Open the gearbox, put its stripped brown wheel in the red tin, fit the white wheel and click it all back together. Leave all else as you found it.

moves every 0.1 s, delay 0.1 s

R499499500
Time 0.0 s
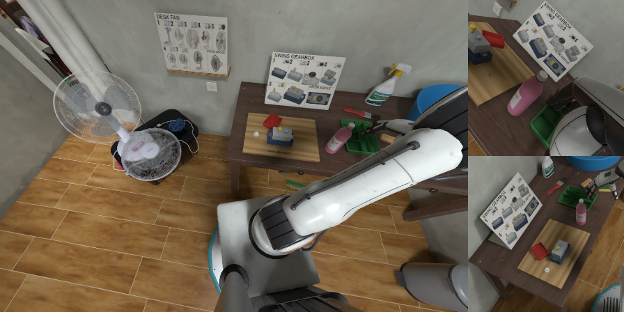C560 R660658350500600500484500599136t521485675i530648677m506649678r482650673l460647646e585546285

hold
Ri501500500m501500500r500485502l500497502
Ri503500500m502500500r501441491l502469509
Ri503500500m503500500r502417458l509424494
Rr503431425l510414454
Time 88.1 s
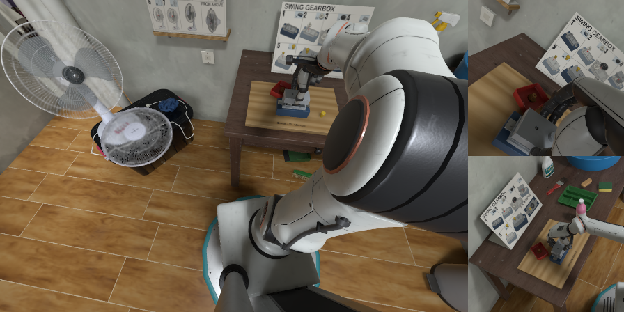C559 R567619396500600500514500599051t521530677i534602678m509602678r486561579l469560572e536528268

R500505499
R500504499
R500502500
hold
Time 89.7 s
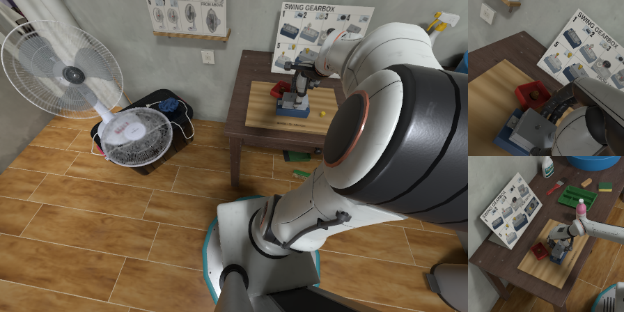C559 R568624396500600501514499599051t522529677i534602678m509602678r486561579l469560572e536528270

R500514499
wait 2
R500509499
R500504499
R500500499
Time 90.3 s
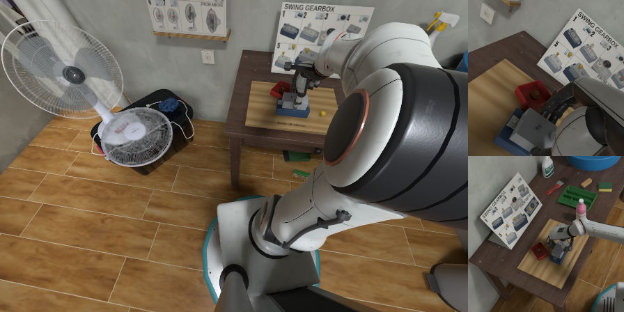C559 R568624396500600500514500599051t522529676i534602678m509602677r486561579l469560572e536528270

R500497499
R500496499
hold
hold
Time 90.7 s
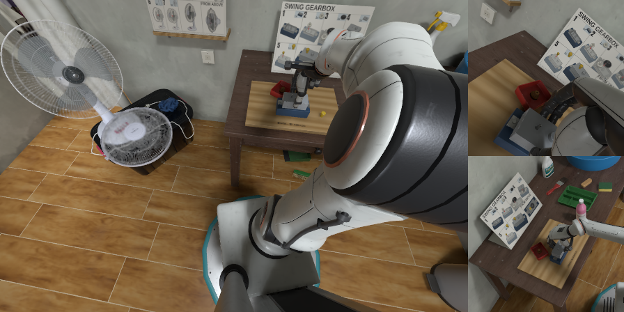C559 R568623396500600500514500599051t522529677i534602678m509602678r486561579l469560572e536528269

R500499499
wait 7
R500498499t502530493i498485497m500485496
R500497499t500509499i500496499m500496499
Rt500499500i500501500m500501500r501500500l499500500
R500497499t500499500i500501500
Rt500498500i500501500m500501500
R500496500t500498500i500502500m500501500
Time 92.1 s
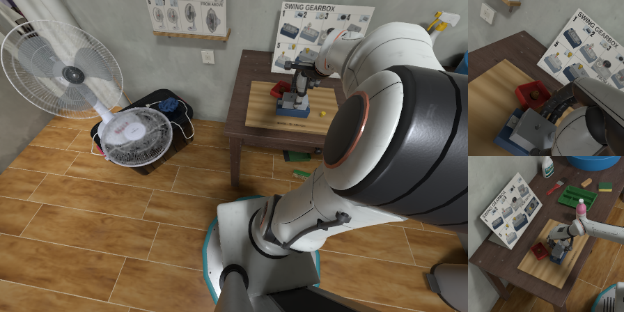C559 R568623396500600500514500599056t522527677i534604678m509604678r486561579l468560572e536528269

R500490500t500494500i500505500m500506500r499499502l501500502
R501482499t500494500i500507500m500508500r499499505l502497506
R506476497t500496500i500505500m500505500r499498505l501498505
R513475496t500499500i500502500r500498509l501497507
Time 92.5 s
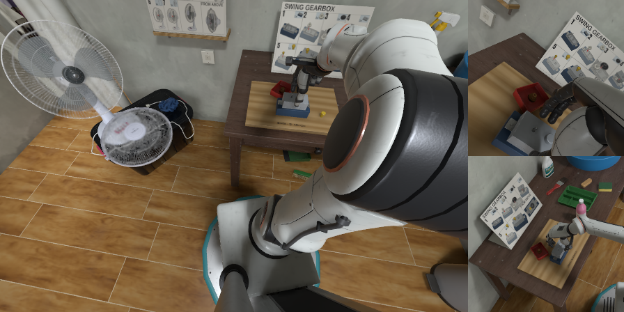C559 R568619396500600500514500599066t522522677i534609678m509610678r486560582l468559574e535528268

R525483493r500499506l500500504
R537494489t500501500r500500505l501500502
R543505487r500500503l501500502
R544512486r500500503l501500502
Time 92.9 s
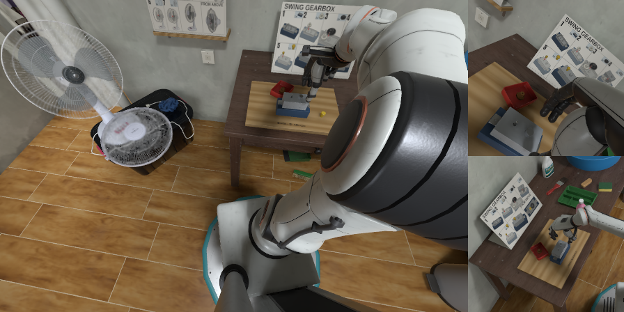C559 R578612393500600501514499599069t522521677i534611678m509612678r486558590l469557580e535528268

R542519487l500500502
R538523489r500499502l500500502
R527526492
R516525495l501499501
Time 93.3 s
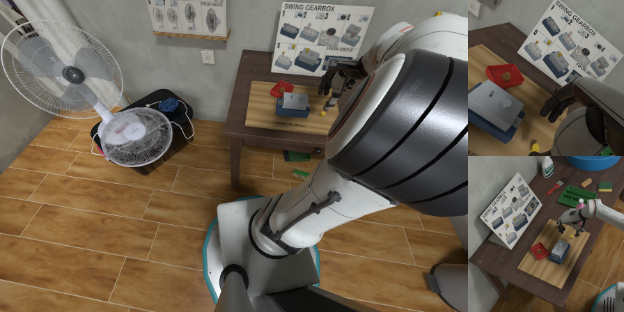C559 R596619388499600501514500599069t522522677i534611678m509612678r486558593l469557583e539528273

R506515497l501499501
hold
hold
hold
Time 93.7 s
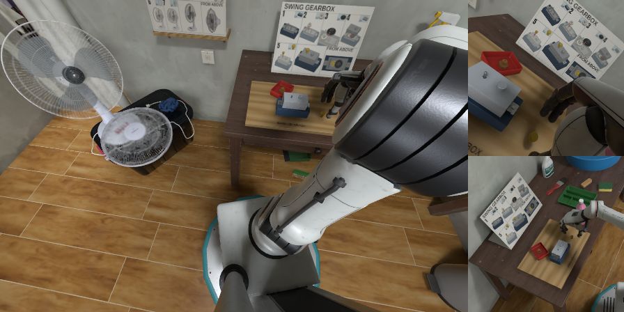C559 R601626386500600500514500599069t522522677i534611678m509612678r486557594l470556584e541528276

R499505500t500503500i500496500m500496500
R499510500t500509500i500491500m500491500
R499514500t500512500i500487500m500487500
R499514500t500511500i500487500m500487500
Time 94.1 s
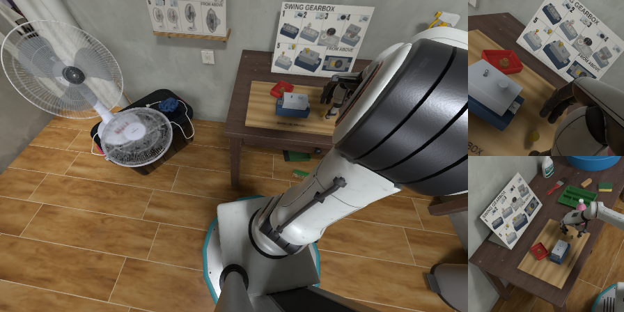C559 R600629386500600500514500599057t522527677i534605678m509605678r486557594l470556584e542528277

R499513499t500511500i500487500m500487500
R500510499t500510500i500493500m500494500
R500507500t500504499i500496499m500496499
R500505500t500500499
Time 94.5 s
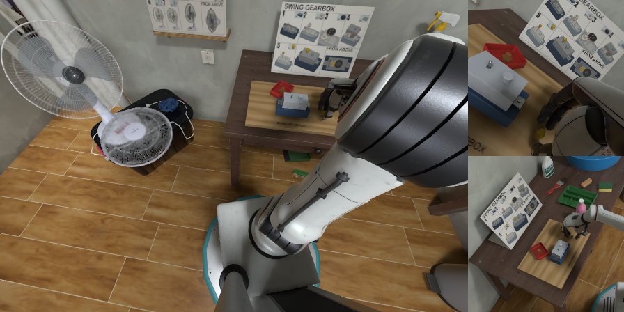C559 R600634386500600500514500599031t522539677i534591679m509592679r486557594l470556584e542528278

R499503499t500502499i500497499m500497499r500500499l500500499
Rt500501500i500500501m500499500r500500499l501500500
R500499500t500502500i499499500m500499500
Rt500509498i499495499m500495499r500501497l500500498
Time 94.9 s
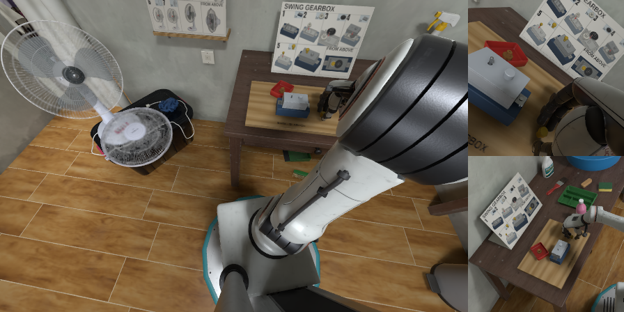C559 R600636386500600500514500599026t522542676i534589678m509589677r486557593l470556584e543528279

Rt499503501i500498500m500498501r500500501l500500501
R499500500500501500500t499502501i501497501m500496501r500500501l500500501
Rt500500502i501497501m500496501
Rt500504500i500494500m500494500
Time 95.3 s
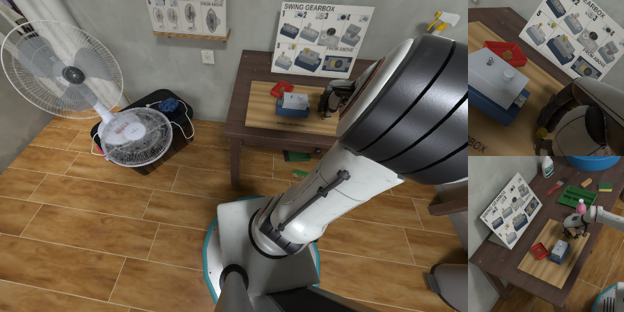C559 R600636386500600500515500599020t521546676i534587678m509587678r486557594l470556584e543528279

Rt500506500i500493500m500494500
Rt500506500i500494500m500499500
Rt500507498i499496499m500496498
Rt502518494i498492496m499491495r500501496l500500497
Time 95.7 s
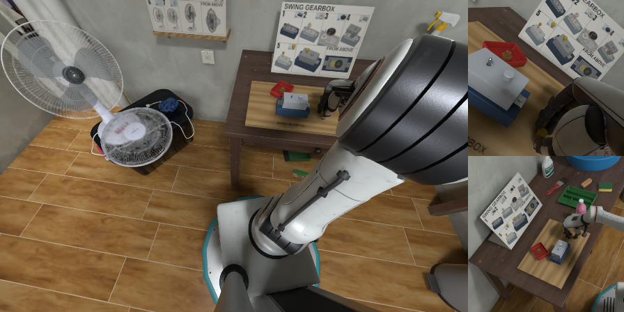C559 R600635387500600500515500599012t521548678i535581679m509582679r486557594l470556585e543528279

Rt502522492i497490495m499488494r500500496l501500496
Rt502520493r500500496l501501496
Rt502520493i497489496m500487495r500500496l501501496
R500498500r500500496
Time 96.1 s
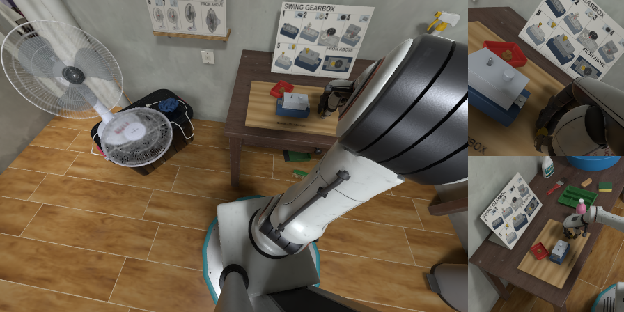C559 R600636386500600500515500599009t522551676i534581678m509581678r486557590l470556581e543528279

R500494500r500501496l501501497
R499488499t501520493r500501496l500501497
R497478500
R494468501t500520493r499501496l500501497
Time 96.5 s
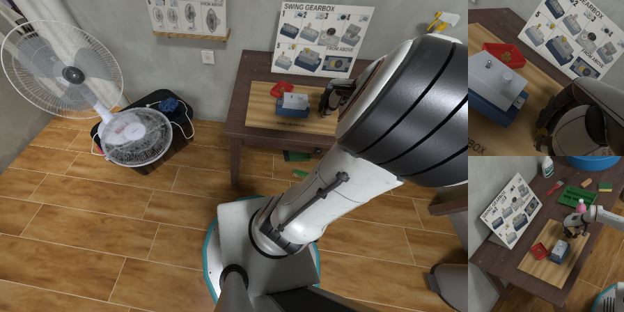C559 R600633386500600500515500599009t523551676i534581678m509581679r486558585l470557577e542528278

R485463503t500522492i498488496l500501497
R475462506501500500500r499501497
R467466508t501525491i497486495m499486493r500502498l500501498
R462471509t501527490i497485495m499485493
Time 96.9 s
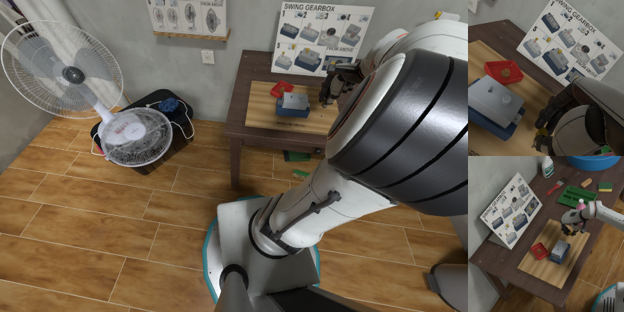C559 R594618388500600501515499599009t522551676i534581678m509581679r486559581l469559573e537528271

R457476510501500500500t501529489i496485494m498484492r500502499
R456481510
R456489510501499501500m499484492
R460497510501499501500
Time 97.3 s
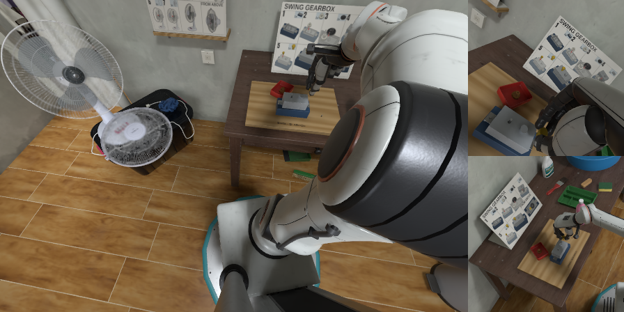C559 R576608392501600503515497599008t522551676i533580678m508580678r486561579l469559572e533528264

R472508507
R484515503
R494512501
R498504500t501526490i498486495m499486493
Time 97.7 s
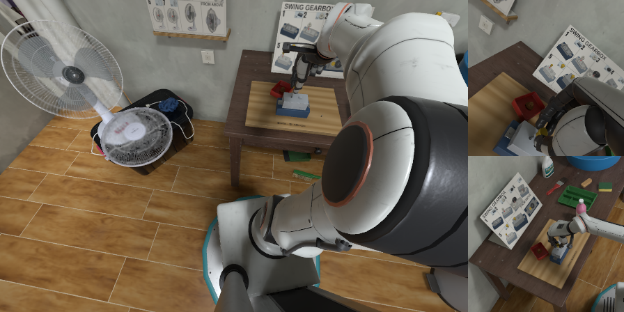C559 R563610395501600503515497599008t522551676i533580678m509580678r486561579l469560572e534528263

Rt500520493i498489496m499489495
hold
R501500500
R501501500500500501500
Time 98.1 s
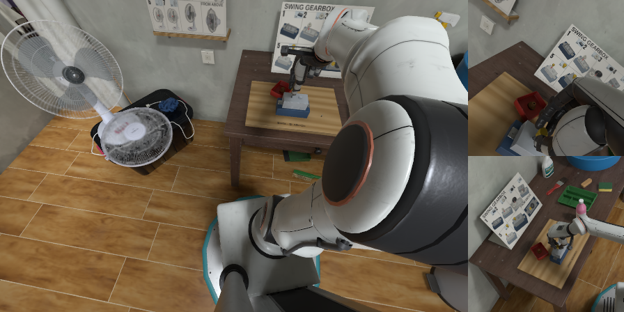C559 R563611395501600503515497599008t522551676i534580678m509580678r486561579l469560572e534528263

R501502501498500502500
R501502502497500502500
R502503501498500502500
R501503500
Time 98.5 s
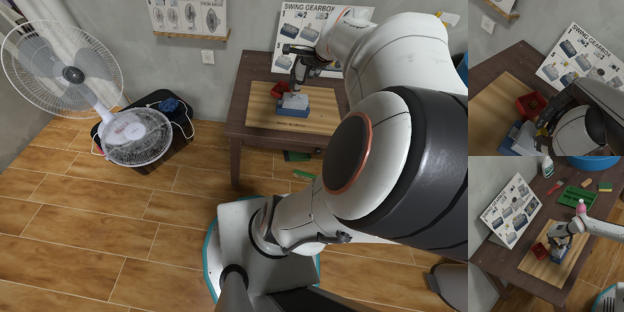C559 R563612396498600501515499599008t522551676i534580678m509580678r486561579l469560572e535528265

R500503500
R500504500
R500504499
hold
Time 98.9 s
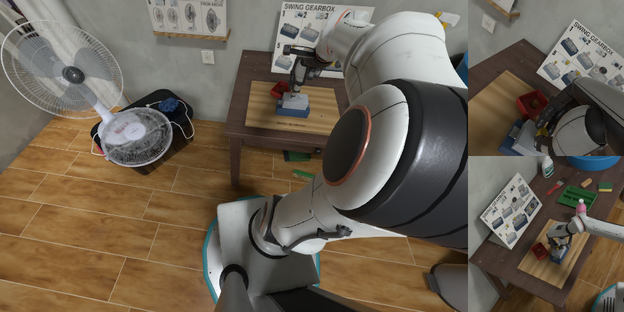C559 R563614396497600500515500599008t522551676i534580678m509580678r486561579l469560572e535528266

hold
hold
R500503500
R500507500
